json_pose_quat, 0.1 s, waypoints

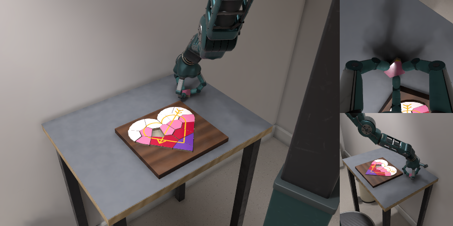R 401 -357 8, 0 0 -100, -91 41 0, 31, tips 0 -25 136, 20 11 136, -20 12 136. Base. Camera -137 568 731, 44 -66 -61, -83 -55 0
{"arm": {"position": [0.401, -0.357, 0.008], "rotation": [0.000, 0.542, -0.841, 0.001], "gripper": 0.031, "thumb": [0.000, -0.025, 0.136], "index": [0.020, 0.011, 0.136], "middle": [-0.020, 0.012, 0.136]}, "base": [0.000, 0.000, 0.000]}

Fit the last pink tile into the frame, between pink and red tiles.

{"arm": {"position": [0.399, -0.352, 0.033], "rotation": [0.000, 0.574, -0.819, 0.001], "gripper": 0.016, "thumb": [0.000, -0.022, 0.135], "index": [0.016, 0.008, 0.133], "middle": [-0.015, 0.008, 0.133]}, "base": [0.000, 0.000, 0.001]}
